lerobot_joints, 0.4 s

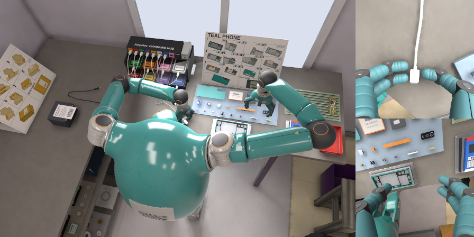R joints 83 102 -77 126 -78 79 -38, 329 -371 194, -1 0 -100, -19 -98 0, 85, tips 0 -51 146, 12 50 147, -12 50 147. L joints 72 27 -80 107 -110 83 57, 306 -12 -1, -6 -3 -100, 78 -62 -3, 20, tips 0 19 129, 12 -18 130, -12 -18 130. Torso joints 486. Base. Camera -357 -240 1348, 44 18 -88, 21 -97 -9
{"right_j1.pos": 82.9, "right_j2.pos": 102.4, "right_j3.pos": -76.9, "right_j4.pos": 125.9, "right_j5.pos": -78.3, "right_j6.pos": 79.0, "right_j7.pos": -37.9, "right_grip.pos": 67, "right_thumb_x.pos": 0.0, "right_thumb_y.pos": -51.3, "right_thumb_z.pos": 145.6, "right_index_x.pos": 11.5, "right_index_y.pos": 50.4, "right_index_z.pos": 146.7, "right_middle_x.pos": -11.5, "right_middle_y.pos": 50.4, "right_middle_z.pos": 146.9, "left_j1.pos": 72.3, "left_j2.pos": 26.8, "left_j3.pos": -80.2, "left_j4.pos": 107.4, "left_j5.pos": -110.4, "left_j6.pos": 83.1, "left_j7.pos": 56.8, "left_grip.pos": 16, "left_thumb_x.pos": 0.0, "left_thumb_y.pos": 19.0, "left_thumb_z.pos": 129.2, "left_index_x.pos": 11.5, "left_index_y.pos": -18.4, "left_index_z.pos": 130.3, "left_middle_x.pos": -11.5, "left_middle_y.pos": -18.0, "left_middle_z.pos": 130.4, "t1.pos": 485.7, "forward.pos": 0.0, "left.pos": 0.0, "turn_left.pos": 0.0}

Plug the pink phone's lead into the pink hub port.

{"right_j1.pos": 83.0, "right_j2.pos": 102.5, "right_j3.pos": -76.9, "right_j4.pos": 125.9, "right_j5.pos": -78.3, "right_j6.pos": 79.0, "right_j7.pos": -37.9, "right_grip.pos": 67, "right_thumb_x.pos": 0.0, "right_thumb_y.pos": -51.2, "right_thumb_z.pos": 145.0, "right_index_x.pos": 11.5, "right_index_y.pos": 50.1, "right_index_z.pos": 146.8, "right_middle_x.pos": -11.5, "right_middle_y.pos": 50.1, "right_middle_z.pos": 147.0, "left_j1.pos": 72.2, "left_j2.pos": 26.6, "left_j3.pos": -80.3, "left_j4.pos": 107.2, "left_j5.pos": -110.6, "left_j6.pos": 83.1, "left_j7.pos": 56.9, "left_grip.pos": 7, "left_thumb_x.pos": 0.0, "left_thumb_y.pos": 13.5, "left_thumb_z.pos": 129.9, "left_index_x.pos": 11.5, "left_index_y.pos": -11.3, "left_index_z.pos": 131.0, "left_middle_x.pos": -11.5, "left_middle_y.pos": -10.2, "left_middle_z.pos": 130.6, "t1.pos": 485.6, "forward.pos": 0.1, "left.pos": 0.0, "turn_left.pos": 0.0}
